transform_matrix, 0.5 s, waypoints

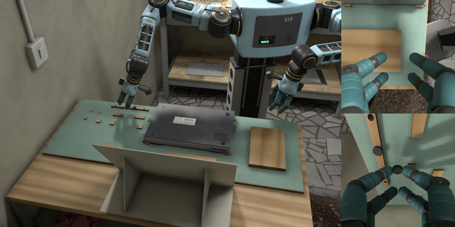R 169 -667 63, -13 -35 -93, 94 -34 0, 12, tips 18 -15 131, 19 13 131, -19 8 129, -19 -8 129. L 405 -81 152, -10 -25 -96, -94 34 1, 33, tips 18 25 131, 19 -24 131, -19 -24 131, -19 24 131. Base. Camera 1406 -591 925, -79 8 -60, 12 99 -3
right matrix: 0.316 0.940 -0.131 0.169 0.870 -0.342 -0.354 -0.667 -0.378 -0.002 -0.926 0.063; gripper: 0.012; thumb: 0.018 -0.015 0.131; index: 0.019 0.013 0.131; middle: -0.019 0.008 0.129; ring: -0.019 -0.008 0.129
left matrix: -0.326 -0.940 -0.098 0.405 -0.906 0.340 -0.254 -0.081 0.272 0.006 -0.962 0.152; gripper: 0.033; thumb: 0.018 0.025 0.131; index: 0.019 -0.024 0.131; middle: -0.019 -0.024 0.131; ring: -0.019 0.024 0.131
base: 0.000 0.000 0.000

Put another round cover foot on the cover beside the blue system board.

right matrix: 0.316 0.940 -0.129 0.325 0.870 -0.341 -0.355 -0.600 -0.378 -0.001 -0.926 0.083; gripper: 0.000; thumb: 0.018 -0.011 0.130; index: 0.019 0.008 0.130; ring: -0.019 -0.009 0.130
left matrix: -0.326 -0.940 -0.099 0.405 -0.905 0.340 -0.254 -0.081 0.272 0.007 -0.962 0.152; thumb: 0.018 0.025 0.132; index: 0.019 -0.025 0.131; ring: -0.019 0.023 0.131
